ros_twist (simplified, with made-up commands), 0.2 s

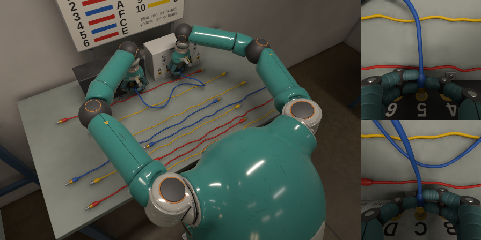R 630 -142 40, 10 1 -100, -3 100 0, 6, tips 0 -13 130, 12 10 131, -12 10 131. L 631 89 39, 8 -1 -100, 7 100 0, 6, tips 0 13 129, 12 -10 131, -12 -11 130. Base. Camera -64 307 850, 46 -31 -83, -53 -85 3

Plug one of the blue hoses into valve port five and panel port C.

right_twist: {linear: {x: 0.020, y: -0.005, z: 0.002}, angular: {x: 0.00, y: 0.04, z: 0.00}}
right_gripper: {position: 0.000}
right_thumb: {thumb_x: 0.000, thumb_y: 0.005, thumb_z: -0.005}
right_index: {index_x: 0.000, index_y: -0.006, index_z: -0.005}
right_middle: {middle_x: 0.000, middle_y: -0.005, middle_z: -0.005}
left_twist: {linear: {x: 0.020, y: -0.001, z: -0.003}, angular: {x: 0.00, y: 0.04, z: 0.00}}
left_gripper: {position: 0.000}
left_thumb: {thumb_x: 0.000, thumb_y: -0.005, thumb_z: 0.000}
left_index: {index_x: 0.000, index_y: 0.006, index_z: 0.000}
left_middle: {middle_x: 0.000, middle_y: 0.000, middle_z: 0.000}
cmd_vel: {linear: {x: 0.000, y: 0.000}, angular: {z: 0.00}}
